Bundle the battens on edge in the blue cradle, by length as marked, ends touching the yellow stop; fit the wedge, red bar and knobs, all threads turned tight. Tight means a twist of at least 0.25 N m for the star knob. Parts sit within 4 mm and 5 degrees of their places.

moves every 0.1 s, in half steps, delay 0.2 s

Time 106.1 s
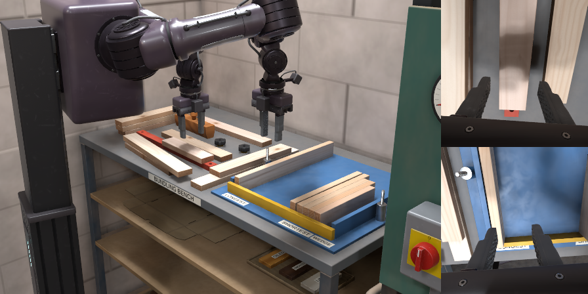C521 R534634610500600500566500425043e529540540 L477649668501600500583499555059e421553707

L514498465500548500500
L514498465500546500500
L514498465500548500500
L514498465500548500500
L514498465500548500500
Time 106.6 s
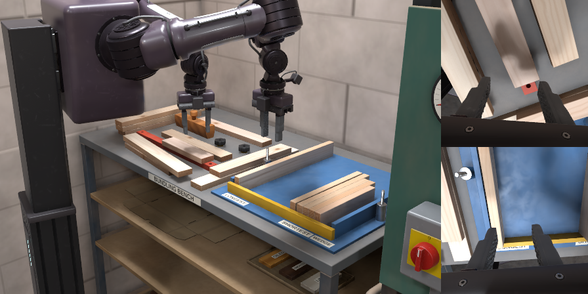C521 R535634610500600500566500425043e529540540 L481647659500600500599500513059e431551704

L514498465500548500500e538490480
L514498465500546498500e534488482
L514496465500546498500
R498498498 L512498467500548500500
L512498467500548500500
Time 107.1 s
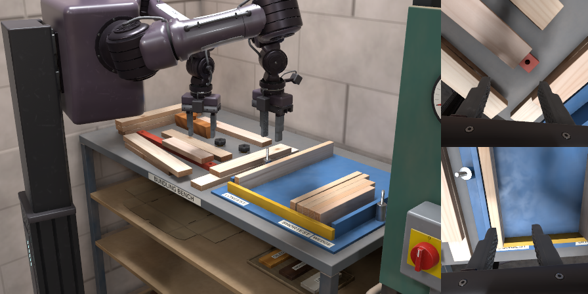C521 R535634610500600500566500425043e528540540 L486646650500600500594500467059e441549699

L514498467500544500500
L511498471500540500500
L509498477500532500500
L506498485498522500500
L501498492
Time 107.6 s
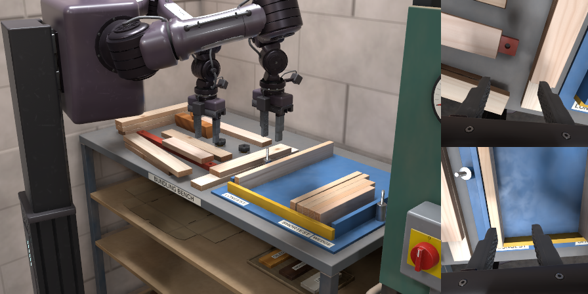C521 R535634610500600500566500425043e529540540 L490646642500600500572500431059e448548694

L498500498500502498500
hold
L496498498500500500500
R500498496 L500498498
R510500483 L516502504
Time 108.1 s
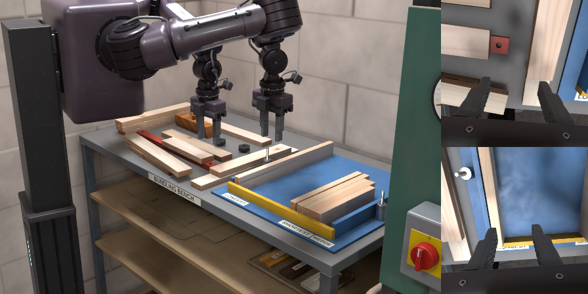C521 R535634610500600500566500425043e529540540 L490646640500600500567500426059e449548694

R524500468 L533506508e515498488
R540498450 L555510514500502500500
R552498435 L574514518
R556500432 L582518519500502500500
R551500437 L582520521
